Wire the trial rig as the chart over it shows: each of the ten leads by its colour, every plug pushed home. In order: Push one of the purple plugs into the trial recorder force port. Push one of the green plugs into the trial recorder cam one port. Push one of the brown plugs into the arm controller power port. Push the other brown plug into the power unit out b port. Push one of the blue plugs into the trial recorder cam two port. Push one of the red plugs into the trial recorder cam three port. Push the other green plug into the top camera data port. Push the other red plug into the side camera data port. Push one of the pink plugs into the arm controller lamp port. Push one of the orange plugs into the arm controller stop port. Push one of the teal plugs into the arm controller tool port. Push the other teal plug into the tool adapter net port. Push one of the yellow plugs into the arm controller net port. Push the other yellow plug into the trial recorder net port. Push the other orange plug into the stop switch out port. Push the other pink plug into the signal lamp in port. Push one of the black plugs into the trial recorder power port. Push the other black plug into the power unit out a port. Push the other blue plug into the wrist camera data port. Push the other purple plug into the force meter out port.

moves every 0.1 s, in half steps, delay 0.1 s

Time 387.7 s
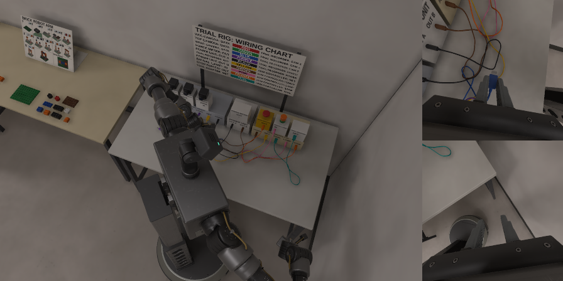C561 R590916331525593528575500434036e573833251 L494934481548586485470500405017e419835520

L481484531500460500500
L479488530500460500500
L478490531500460500500
L478492531500460500500
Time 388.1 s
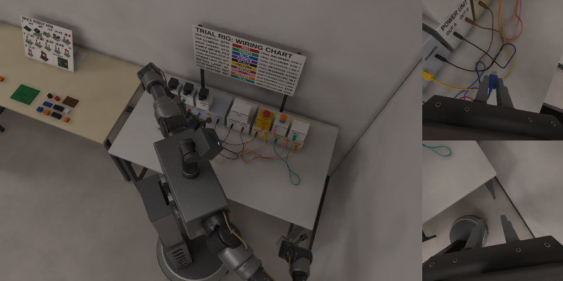C561 R590916331525593528575500434036e573833251 L491930488550587499499500400017e418829521

L478494531500460500500
L478494531502460501500
L476494532502460501500
L478492531500460500500
